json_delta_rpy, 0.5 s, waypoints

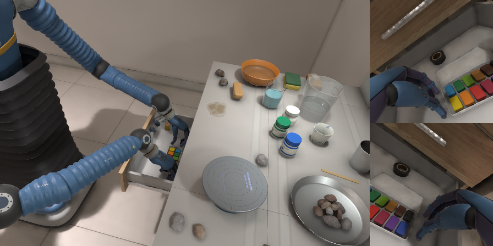R 756 4 49, -1 16 -99, 99 -13 -4, 29, tips 15 20 144, 23 64 142, 6 64 142, -10 65 137. L 754 203 31, -1 -16 -99, -99 -14 4, 30, tips 14 -19 145, 24 -64 143, 6 -64 142, -10 -65 137. Camera 951 -688 1011, -13 72 -68, 97 24 6

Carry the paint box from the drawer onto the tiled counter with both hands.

{"right": {"position": {"x": 0.6, "y": 11.6, "z": -32.5}, "rotation": {"roll": 0.0, "pitch": -0.1, "yaw": -0.4}, "thumb": {"thumb_x": 0.0, "thumb_y": -1.2, "thumb_z": -0.4}, "index": {"index_x": 0.0, "index_y": 0.2, "index_z": 0.1}, "middle": {"middle_x": 0.0, "middle_y": 0.1, "middle_z": 0.1}, "ring": {"ring_x": 0.0, "ring_y": -0.3, "ring_z": 0.0}}, "left": {"position": {"x": 0.5, "y": -8.9, "z": -16.1}, "rotation": {"roll": 0.0, "pitch": -0.1, "yaw": -0.2}, "thumb": {"thumb_x": 0.3, "thumb_y": 0.5, "thumb_z": 0.0}, "index": {"index_x": -0.2, "index_y": 0.6, "index_z": -0.5}, "middle": {"middle_x": 0.0, "middle_y": 0.1, "middle_z": 0.0}, "ring": {"ring_x": 0.0, "ring_y": 0.3, "ring_z": 0.0}}}
